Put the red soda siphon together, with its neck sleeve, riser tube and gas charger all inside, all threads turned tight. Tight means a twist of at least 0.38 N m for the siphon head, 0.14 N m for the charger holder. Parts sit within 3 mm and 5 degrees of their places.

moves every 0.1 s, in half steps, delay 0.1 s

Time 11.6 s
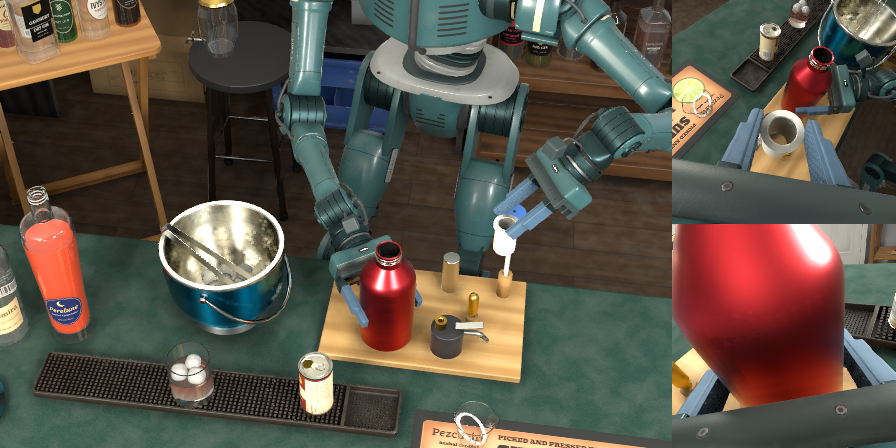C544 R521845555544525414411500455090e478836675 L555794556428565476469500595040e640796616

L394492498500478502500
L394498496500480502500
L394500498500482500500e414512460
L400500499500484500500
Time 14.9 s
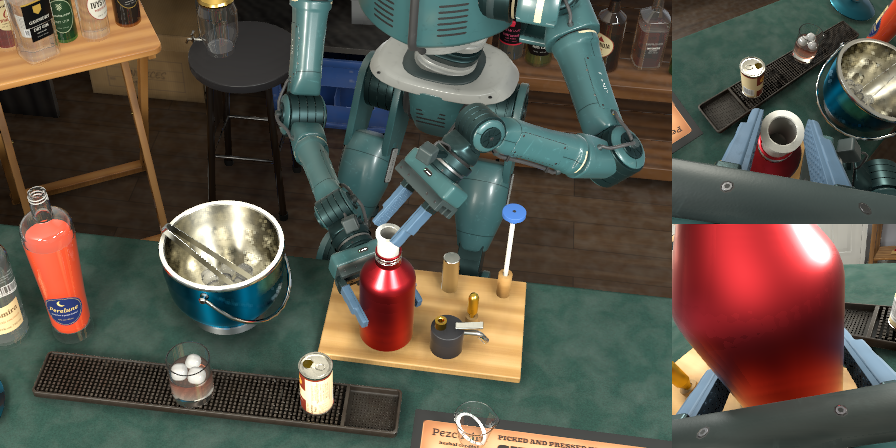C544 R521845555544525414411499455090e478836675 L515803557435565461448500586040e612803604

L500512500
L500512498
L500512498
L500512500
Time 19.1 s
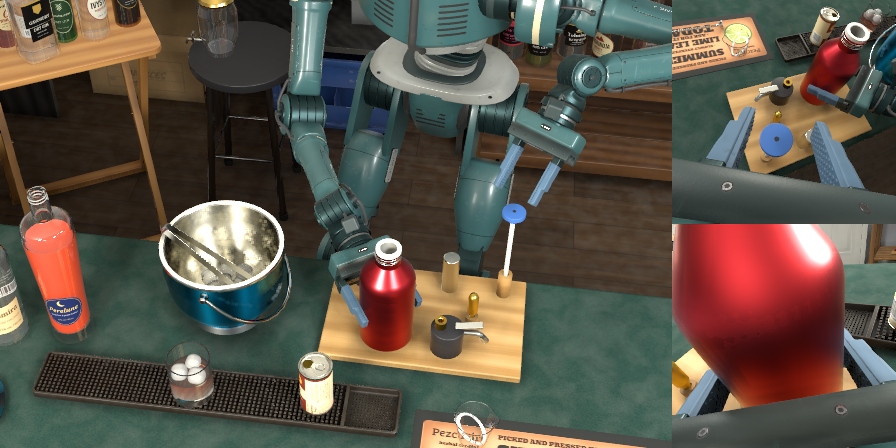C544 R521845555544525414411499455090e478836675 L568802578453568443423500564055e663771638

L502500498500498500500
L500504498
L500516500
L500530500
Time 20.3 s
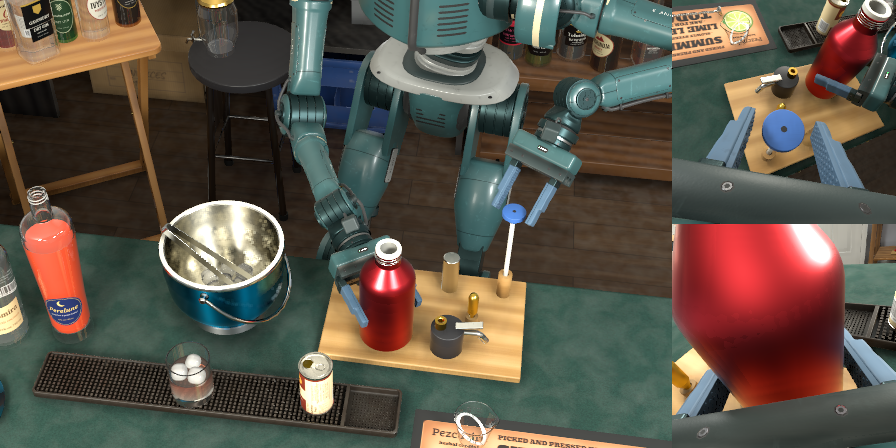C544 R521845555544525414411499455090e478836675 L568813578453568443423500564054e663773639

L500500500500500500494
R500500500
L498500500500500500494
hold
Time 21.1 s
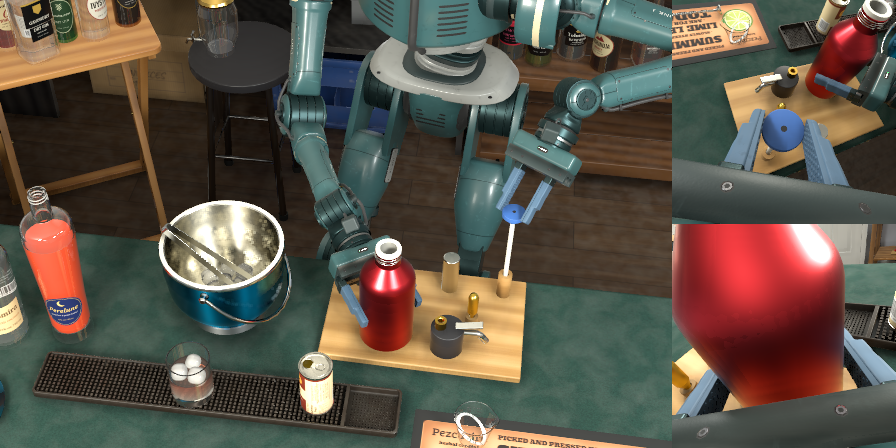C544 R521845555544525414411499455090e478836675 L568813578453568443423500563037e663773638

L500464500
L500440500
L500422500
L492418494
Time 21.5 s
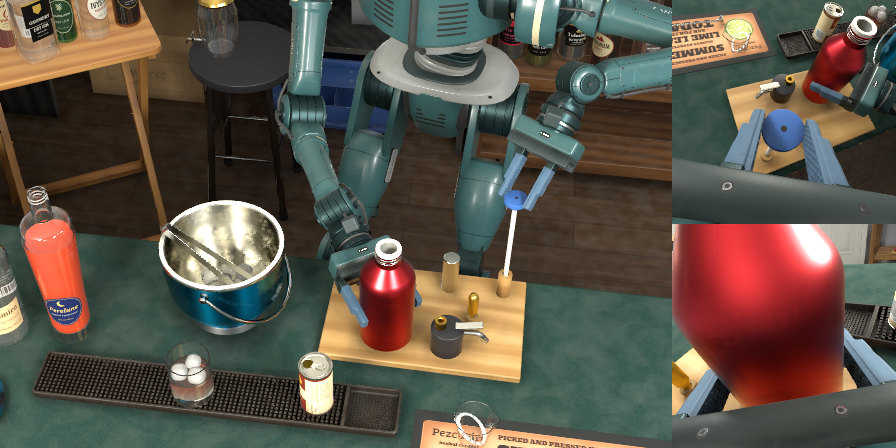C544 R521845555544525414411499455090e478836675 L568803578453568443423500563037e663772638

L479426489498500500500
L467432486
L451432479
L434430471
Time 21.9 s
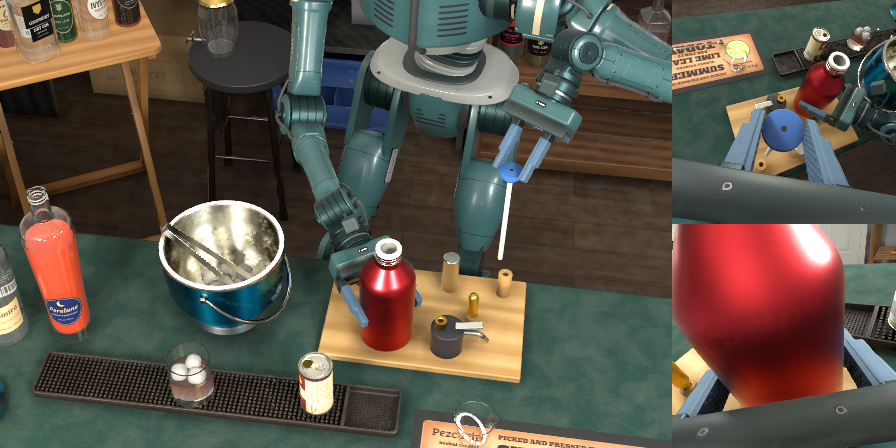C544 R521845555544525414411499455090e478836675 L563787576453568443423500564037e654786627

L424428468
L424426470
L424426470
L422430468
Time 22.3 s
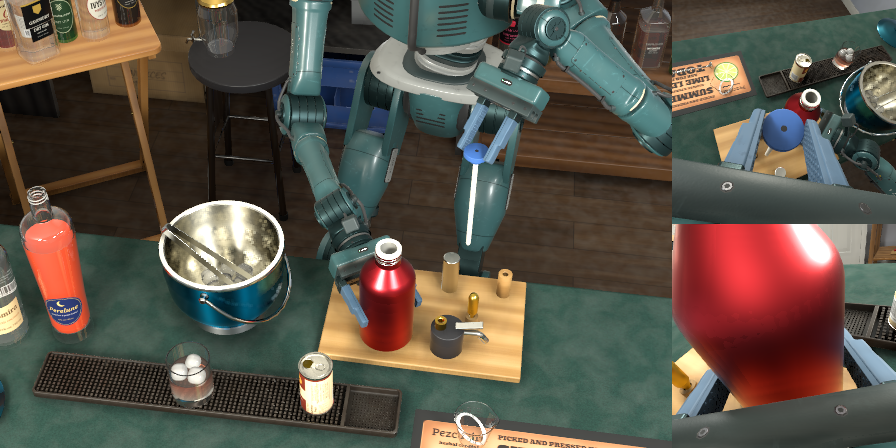C544 R521845555544525414411499455090e479836675 L547771569453568444423500564037e630786605

L418440466
L414448464
L414468464
L420486466
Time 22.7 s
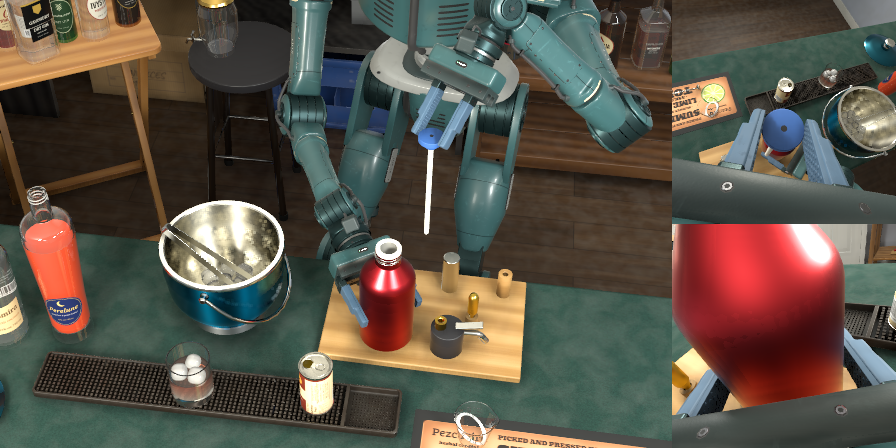C544 R521845555544525414411499455090e479836675 L528759562454568444423500564037e608776596

L439500473
L459506482
L479506489
hold
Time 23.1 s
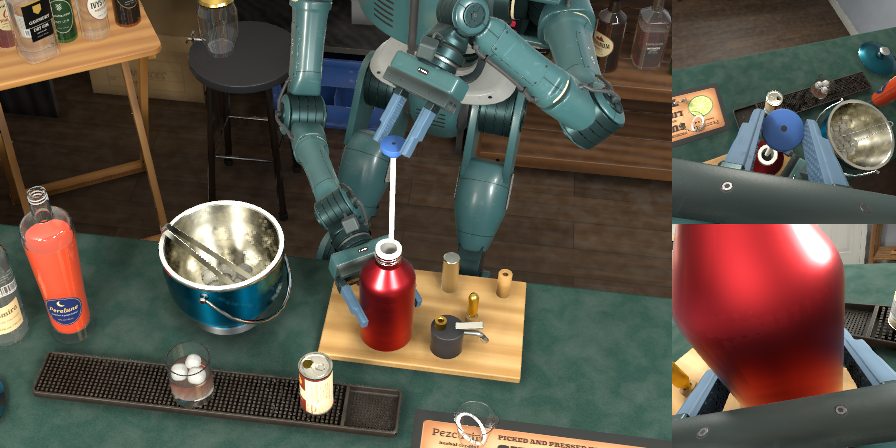C544 R521845555544525414411499455090e479836675 L516759557454568443423500564037e597773594

hold
hold
L500518504
L500538506
L500560502
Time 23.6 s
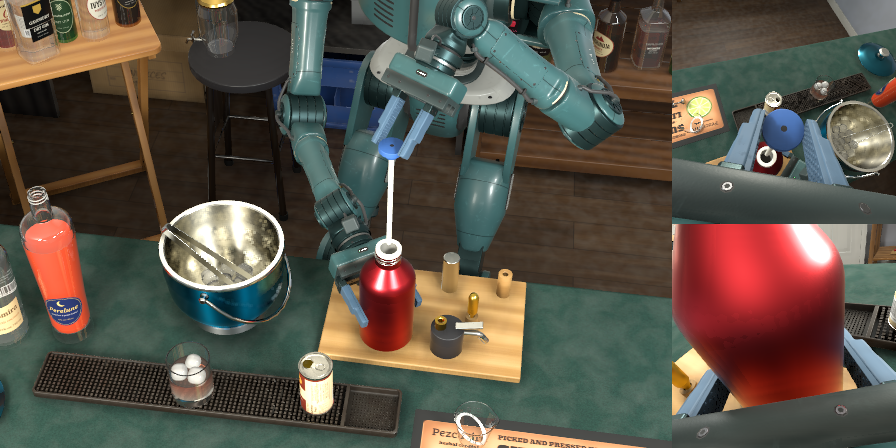C544 R521845555544525414411499455090e479836675 L516760557453568443423500564037e597774594

L500574500
L500588500
L500596498
L500600498
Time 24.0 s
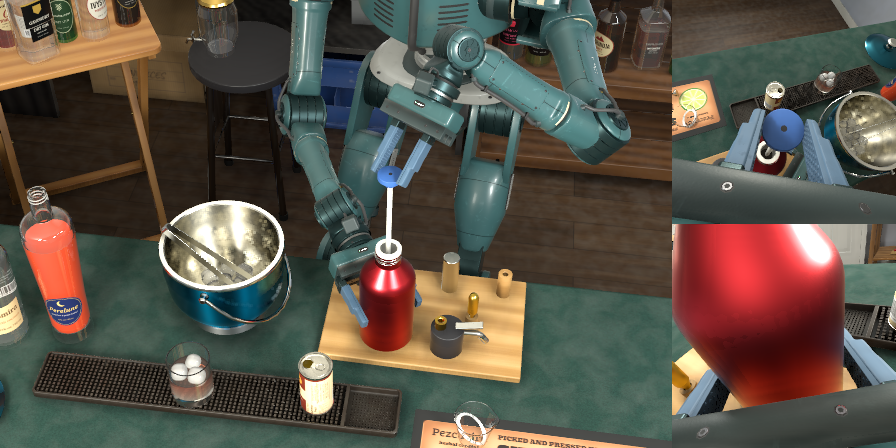C544 R521845555544525414411499455090e478836675 L516779557453568443423500563037e603787597

L500598500
L500590500
L500576500
L500556500
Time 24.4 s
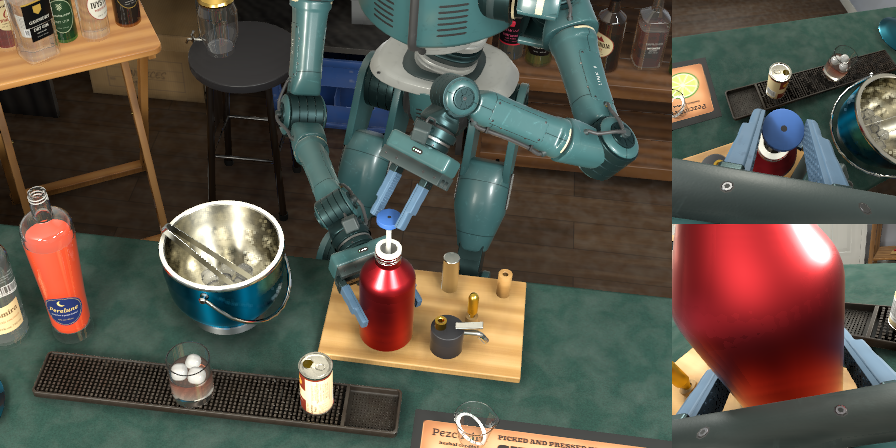C544 R521845555544525414411499455090e478836675 L516797557453568443423500563037e607795600

L500538500
L502518500
hold
hold
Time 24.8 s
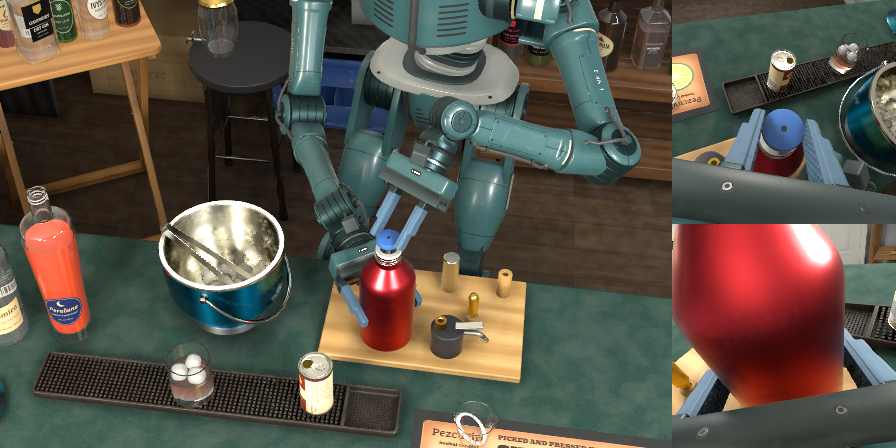C544 R521845555544525414411499455090e478836675 L516807557453568443423500564037e609800602

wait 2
L498500500
L498504500
L500508500
L502512500
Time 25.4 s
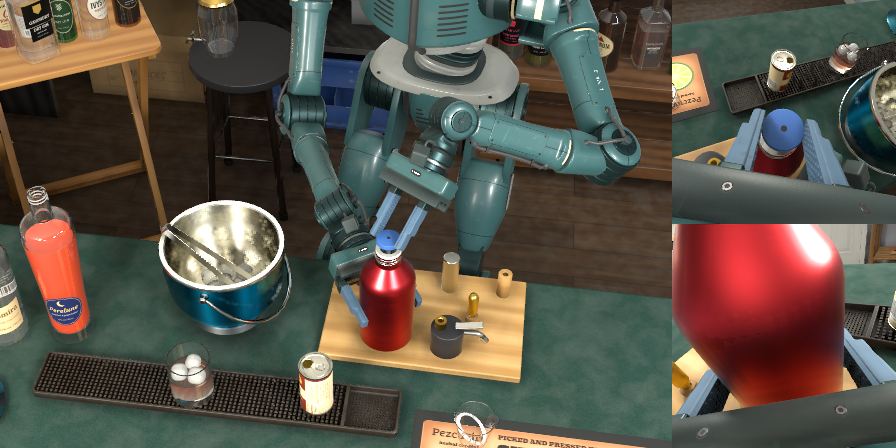C544 R521845555544525414411499455090e479836675 L516807557453568443423500564037e609800602

L500512500
L500512500
L500510500
L500500500
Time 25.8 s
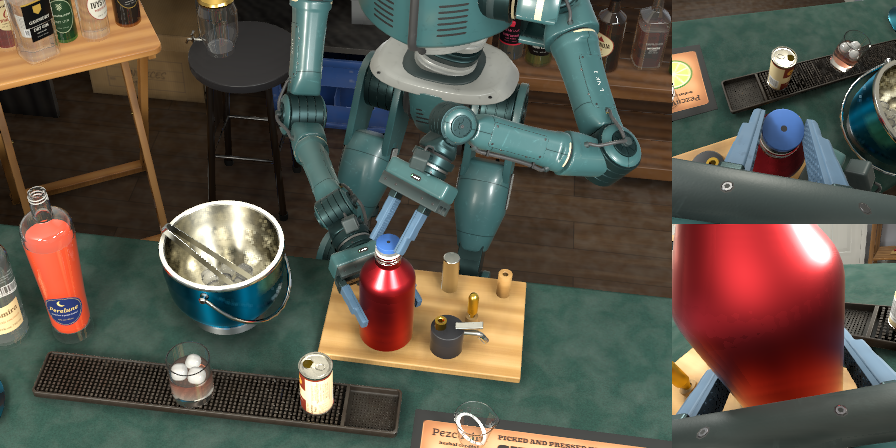C544 R521845555544525414411499455090e478836675 L516809557453567443423500564037e609801603

hold
hold
hold
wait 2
L500500500500500502531
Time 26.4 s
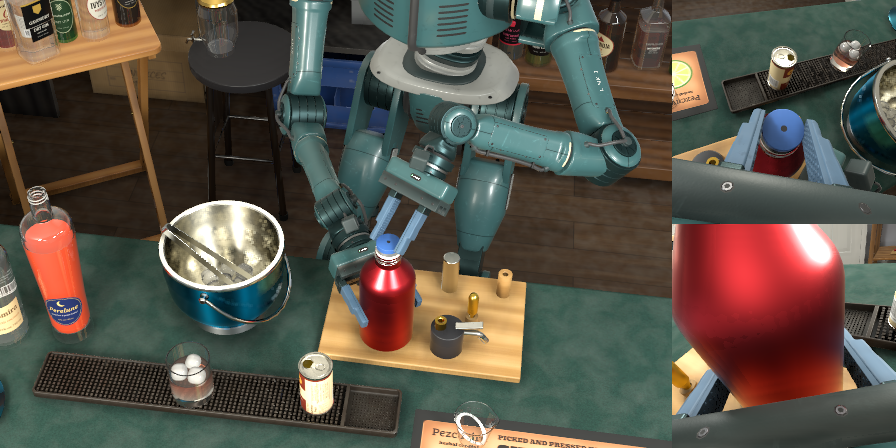C544 R521845555544525414411499455090e479836675 L516809557453568443423500564037e609801603

hold
hold
hold
hold
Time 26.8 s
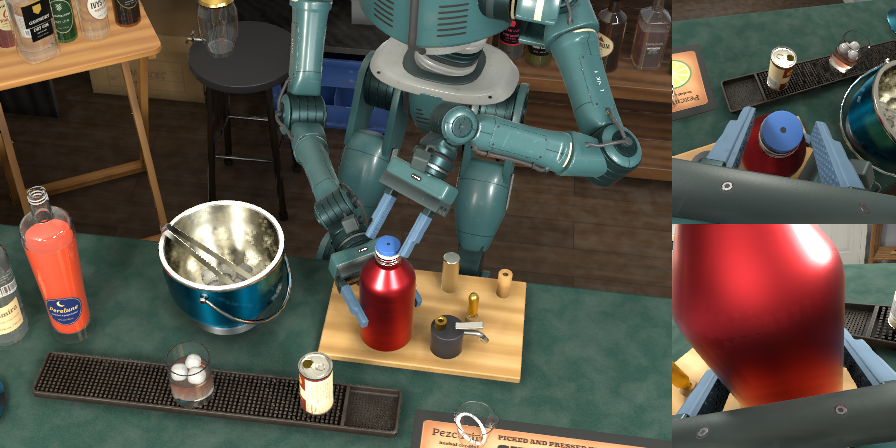C544 R521845555544525414411499455090e478836675 L516809557453567443423500564060e610801603

hold
L502496500502498498500
L506478498504490496500
L514460493508474496500
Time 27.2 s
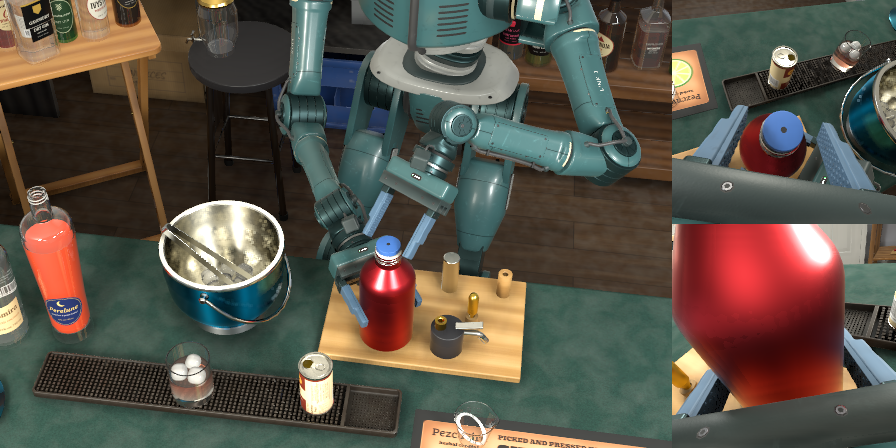C544 R521845555544525414411499455090e478836675 L516808557455569443422500562068e609800603

L541460480518448491500
L569474470529424488500e464436472
L577500472534412490500e483416473
L575526476536410494500e487416479
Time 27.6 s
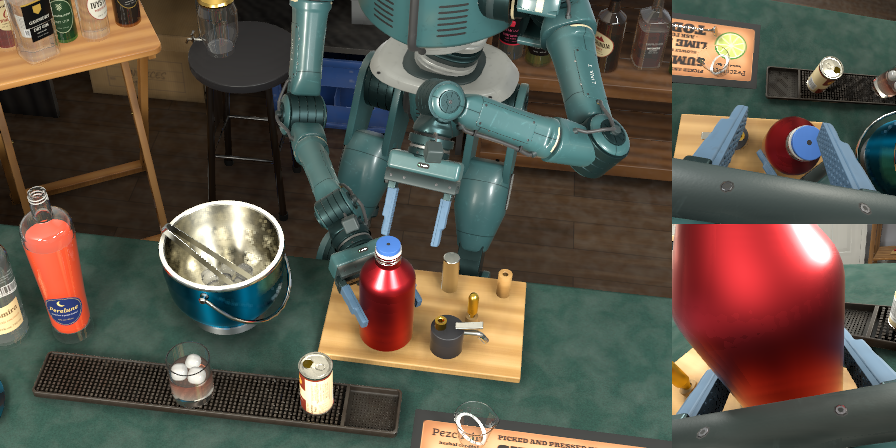C544 R521845555544525414411499455090e479836675 L527801552485580442402498522068e602792598

L561548485536408502500e489434487
L546560492536408508500e482450491
L532564498533408514500e480474495
L522568501529408521500e482506499
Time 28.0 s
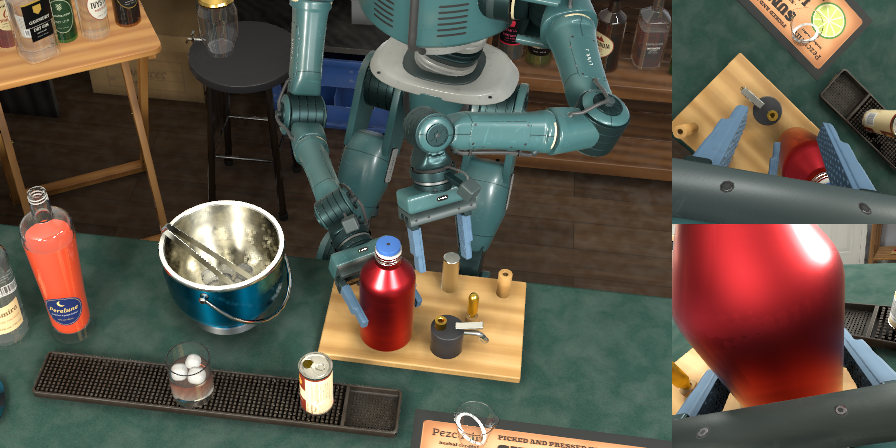C544 R521845555544525414411499455090e479836675 L539812549516593467411499454068e599777595

L514574501525408525500
L508576502521412527500
L506574502515422527500
L506568498509434524500
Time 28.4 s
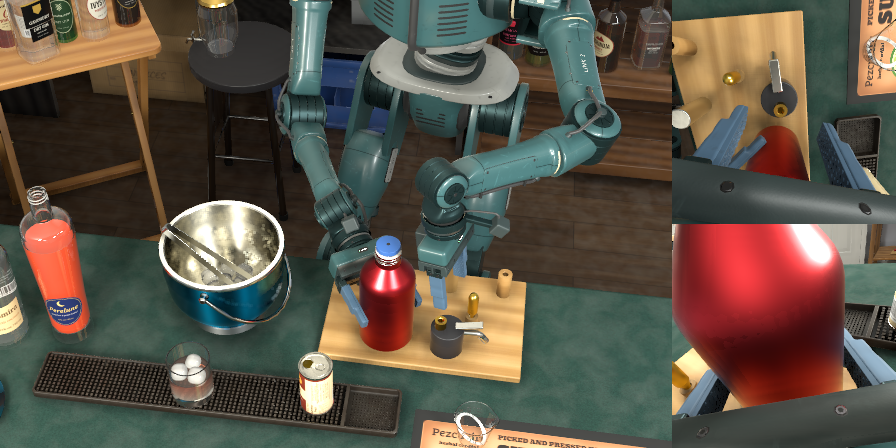C544 R521845555544526414411499455090e479836675 L542828550510599495461500408068e597782595

L506554496503456516500
L504538498501476510500
L502518500
L500506500500498502500
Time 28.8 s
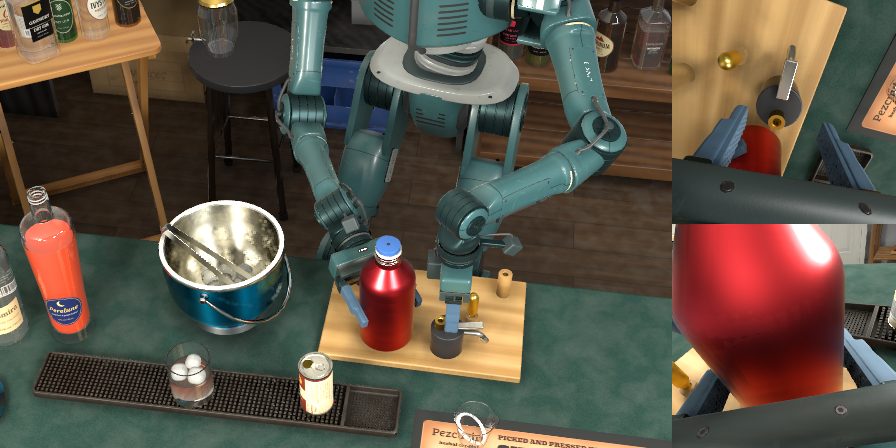C544 R521845555544526414411499455090e479836675 L543839549500600500490500401068e601790597

hold
L500500500
L500502500
L498514502
L496530506
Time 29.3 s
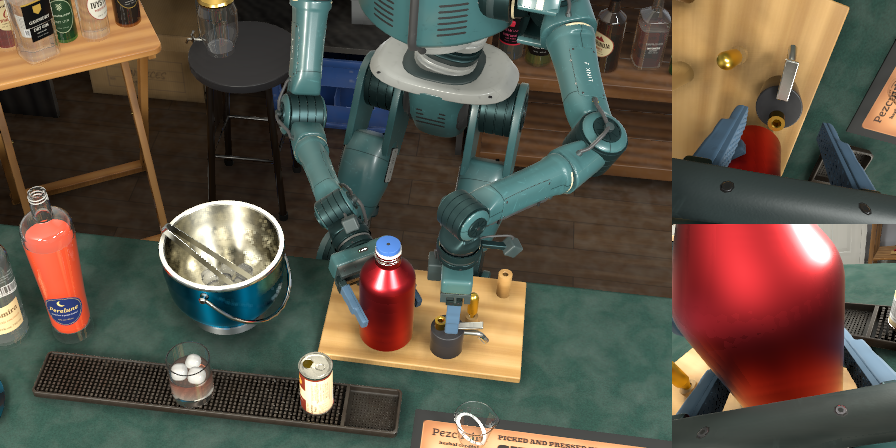C544 R521845555544526414411499455090e479836675 L543840549500600500490500401068e601790597

L496544506
L496552506
L498550504
L500542500
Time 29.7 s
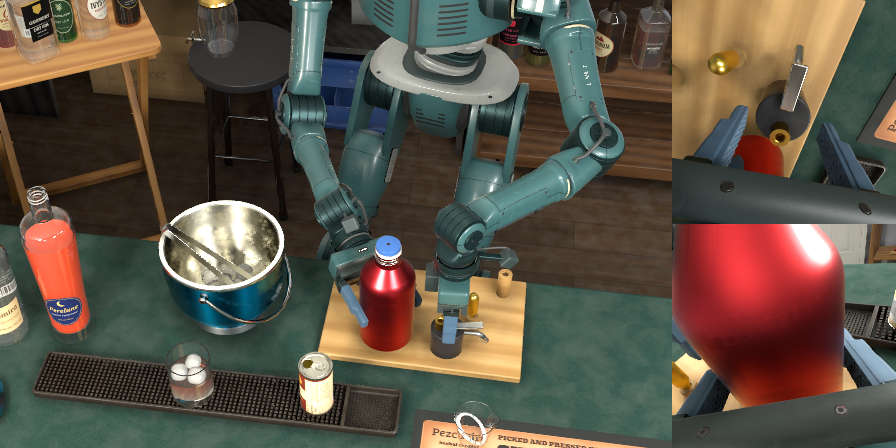C544 R521845555544526414411499455090e479836675 L542850551500600500490500401068e600795599

L500534498
L500526500
hold
L500502500
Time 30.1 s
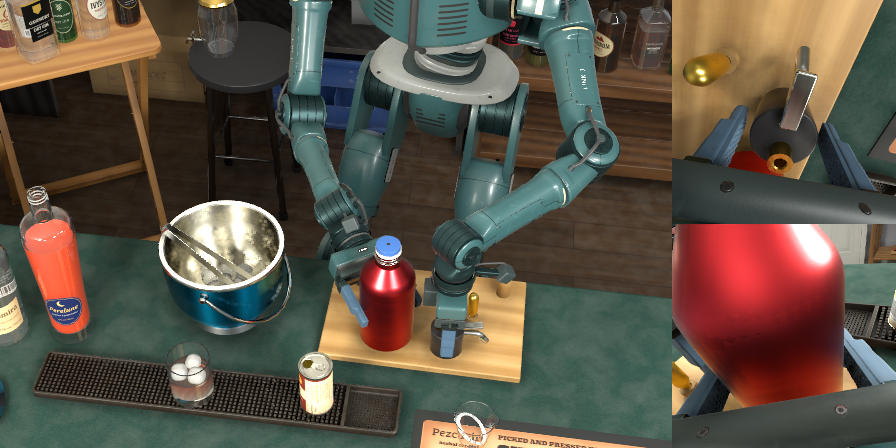C544 R521845555544526414411499455090e479836675 L542856551500600500490500401068e600797600

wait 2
L500500500500500500460
L500500500500500500460
L500500500500500500460
L500500500500500500460
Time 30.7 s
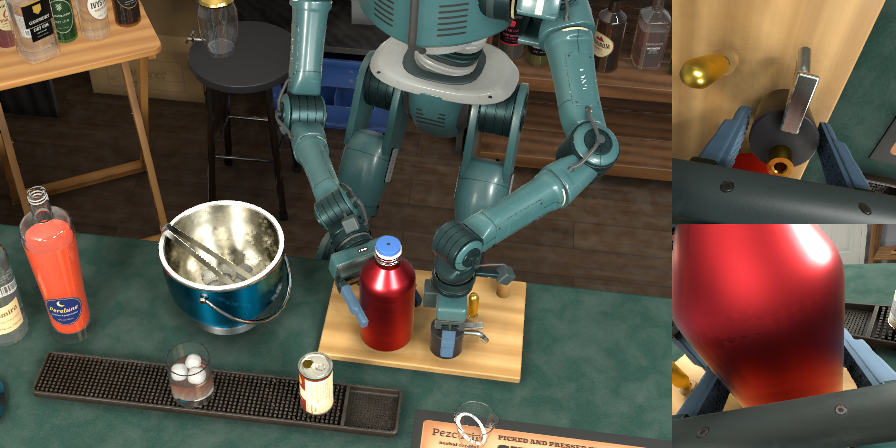C544 R521845555544526414411499455090e479836675 L542857551500600500490500401058e600797600

L500500500500500500490
L500500500500500500490
L500494500500500500490
L500476500
L500450500500498500500
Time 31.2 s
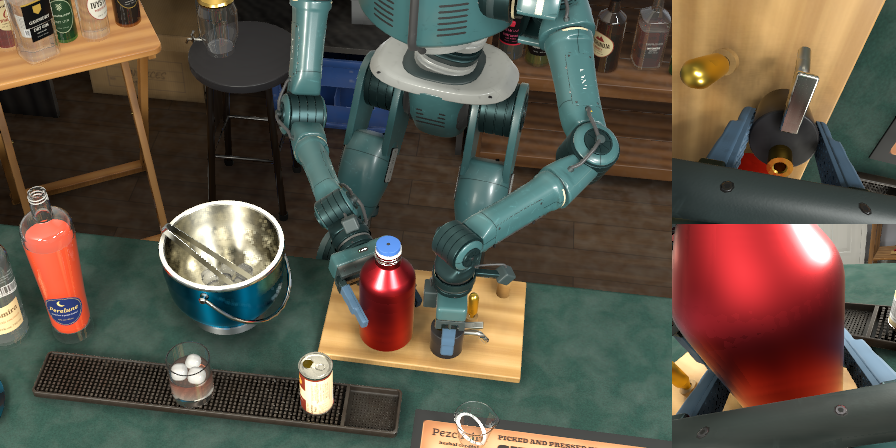C544 R521845555544526414411499455090e479836675 L542857551500600500490500401055e600797600

L500422500500494500500
L500402500500490500500
L500394500502488500500
L500392500502488500500
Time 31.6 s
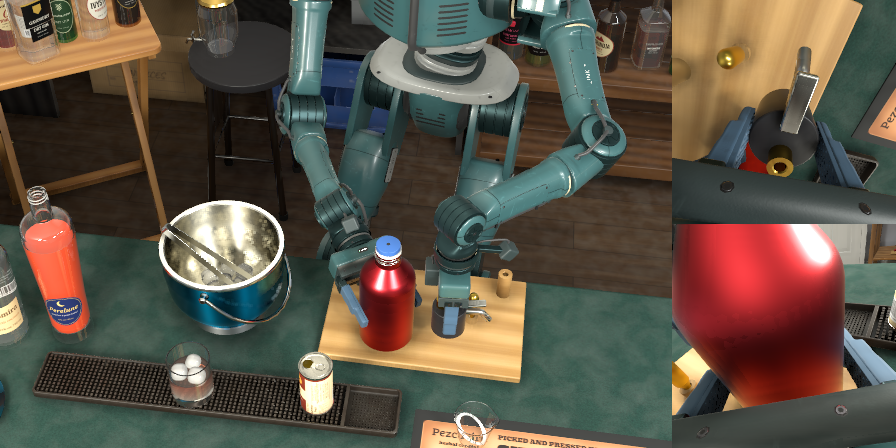C544 R521845555544526414411499455090e478836675 L542841551500600499494499400055e601791598

L502390502500486498500
L500392500500486498500
L494392500500486500500e485438489
L484396503500484500500e484422491
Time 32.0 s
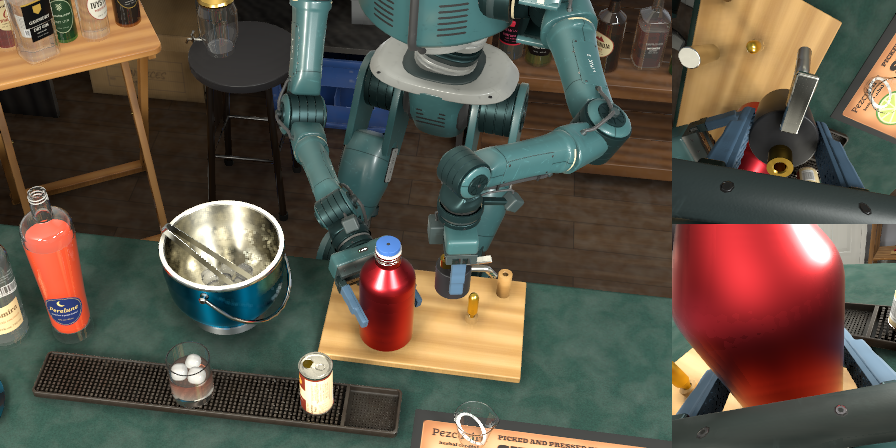C544 R521845555544526414411499455090e478836675 L542817551500600500504500400055e600781595

Re498500500 L466404508502484500500e472412495
L446418511502486500500e452416500
L421448512500486500500e430440506
L405480515498488500500e416468508
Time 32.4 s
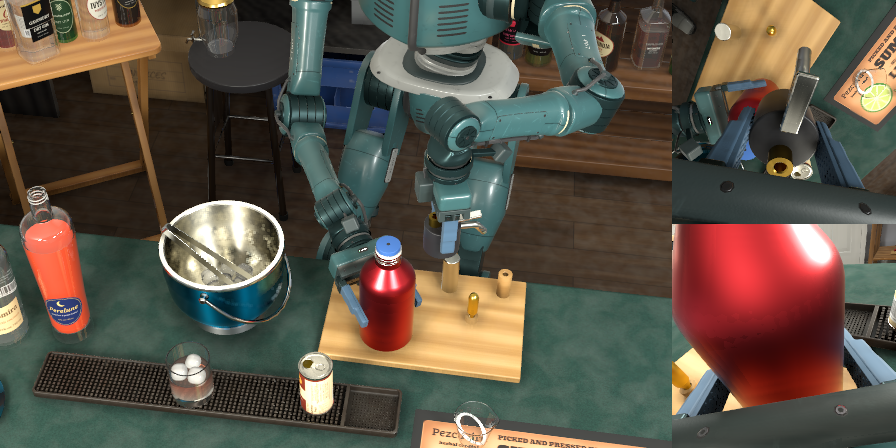C544 R521845555544525414411499455090e478836675 L535795552500600500516500401055e593763594

L405504515498490500500
L417516514500492500500
L442522509500494502500
L464520506
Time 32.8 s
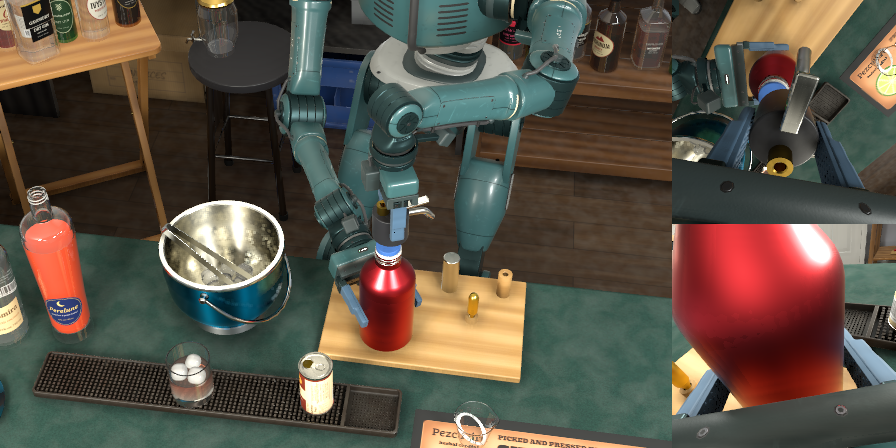C544 R521845555544525414411499455090e478836675 L515795555501600500524500403055e575759597

L486512503
L496504502500500500500
hold
hold
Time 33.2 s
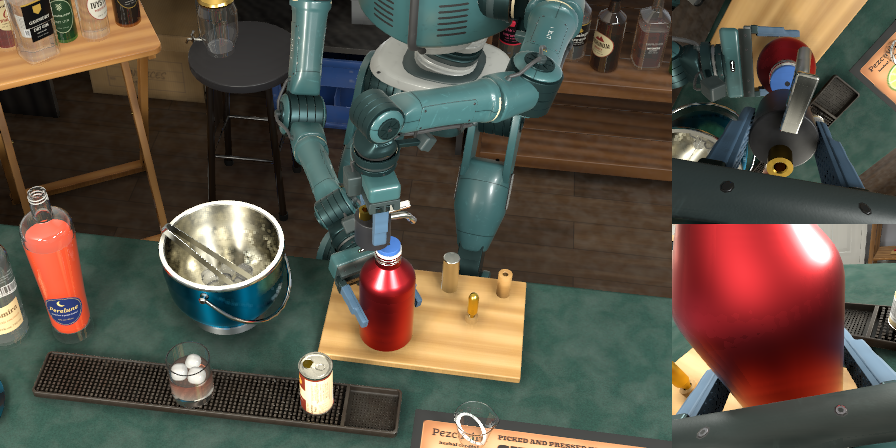C544 R521845555544525414411499455090e478836675 L511798556500600500526500403055e572760597

L518504505
L535512512
L533520512
L518524507
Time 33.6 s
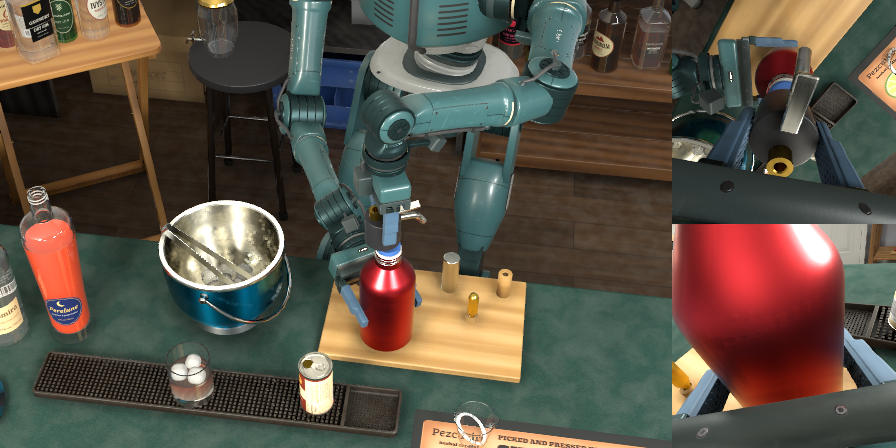C544 R521845555544525414411499455090e478836675 L515799558500600499526499403055e577761596

L508518504
hold
hold
hold
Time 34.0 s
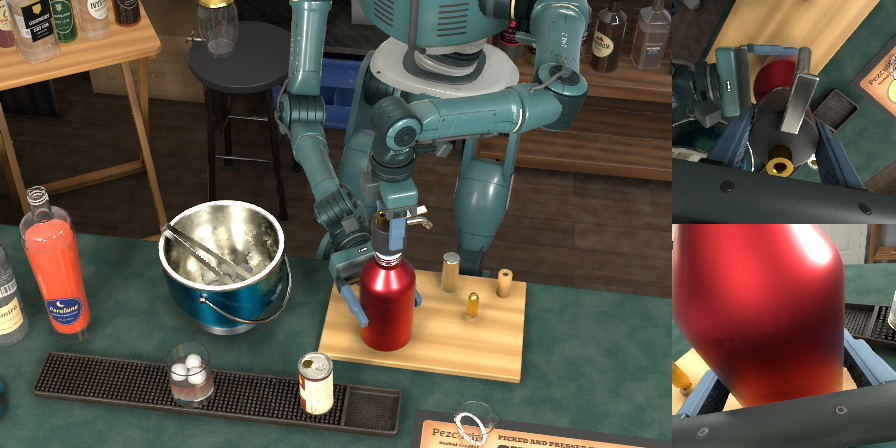C544 R521845555544525414411499455090e478836675 L517803558500600500525500403055e581764595

hold
L500500500500502500500
L500502500
L500508500
L500510500
L500510500
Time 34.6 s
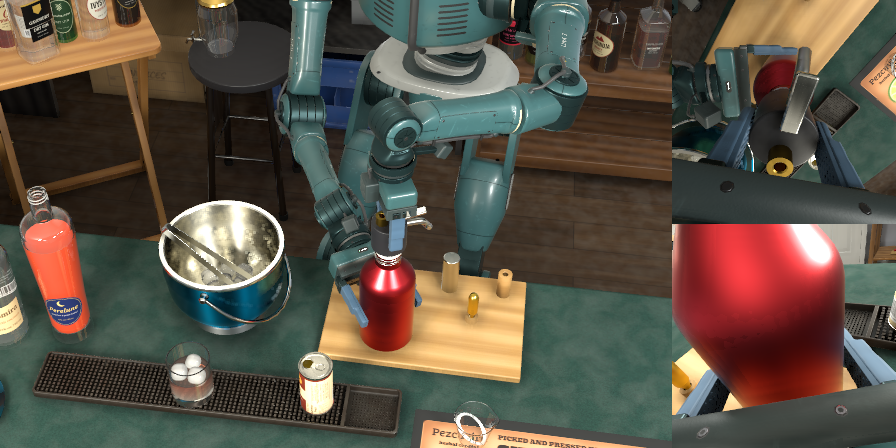C544 R521845555544525414411499455090e478836675 L517803558500600500525500403055e581764595

L500510500
L500512500
L500510500
L500510500
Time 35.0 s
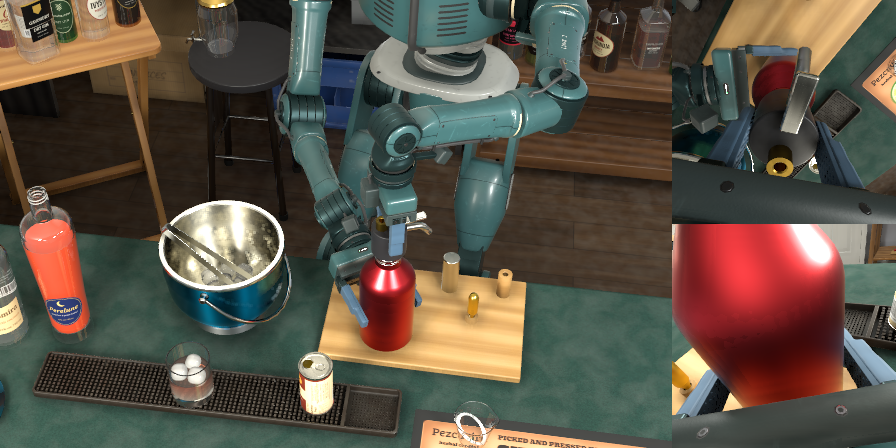C544 R521845555544525414411499455090e478836675 L517806558500600500525500403055e582766595

L500510500
L500510500
L500510500
L500512502
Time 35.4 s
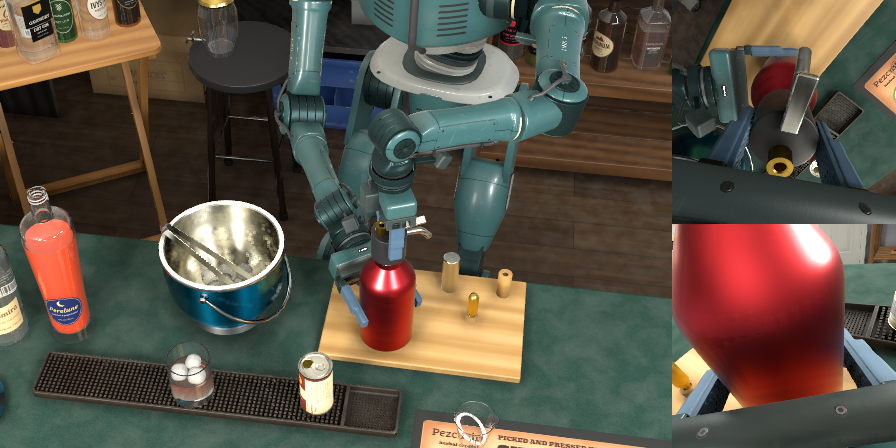C544 R521845555544525414411500455090e478836675 L517808558500600500525500403055e582767595

L500516500
L500500498
hold
hold
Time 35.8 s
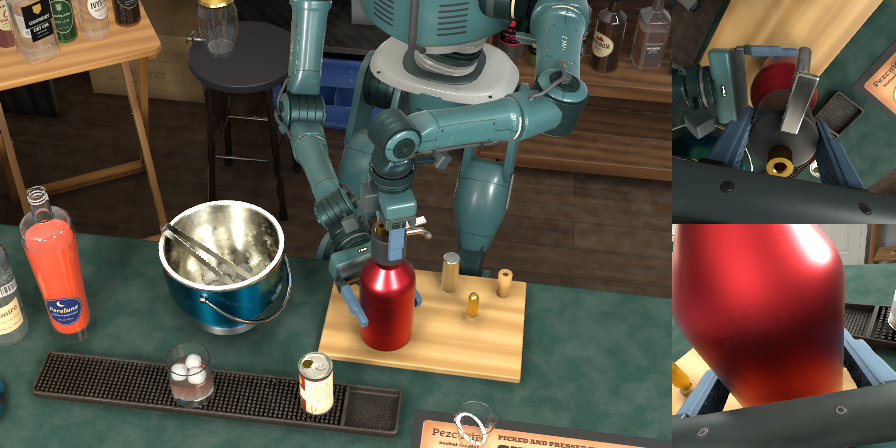C544 R521845555544525414411500455090e478836675 L517808559500600499525499403055e582767595

hold
hold
L500500500
L500500500500514500500
L500502500500550500500
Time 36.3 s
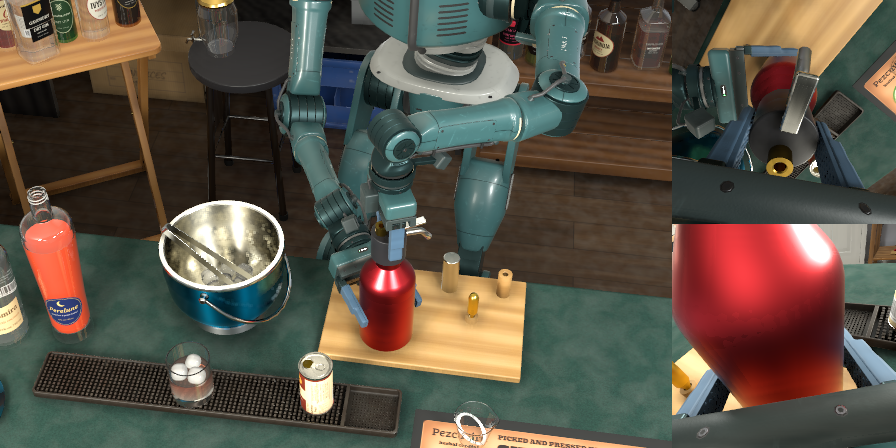C544 R521845555544525414411500455090e478836675 L517808558500600500525500403055e582767595

L500502500500582500500
L500502500500592500500
L500502498500594498500
L500502498500594498500
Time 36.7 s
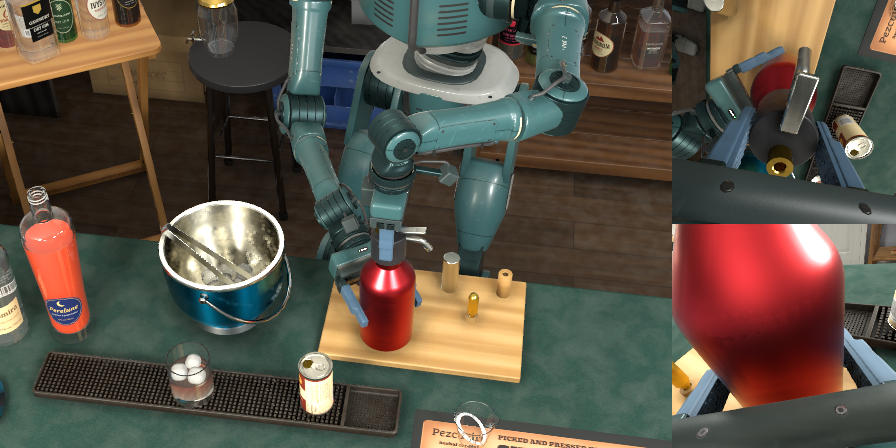C544 R521845555543525414411499455090e478836675 L517808558500600500473500404055e582766595

L500502498498594500500
L500502500498594500500
L500502498498594500500
L498502498498594500500
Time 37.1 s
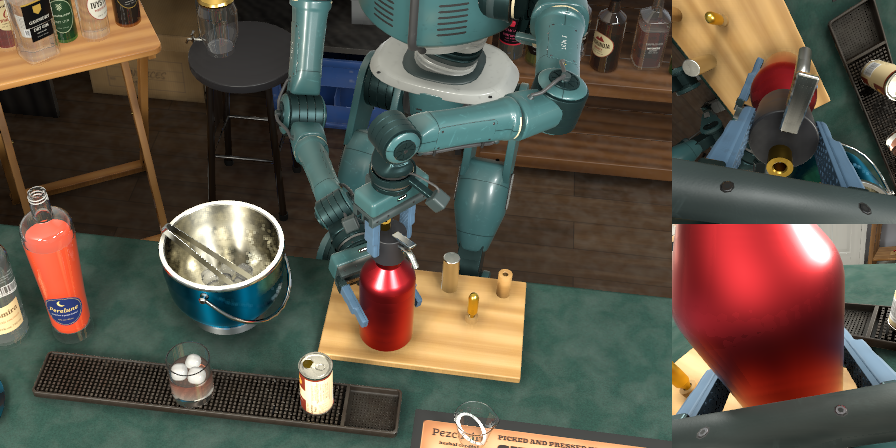C544 R521845555543525414411499455090e478836675 L517809558500600500412500453055e582766595

L498502498498594500500
L498502498498592500500
L498502498498594502500
L498502500498594502500
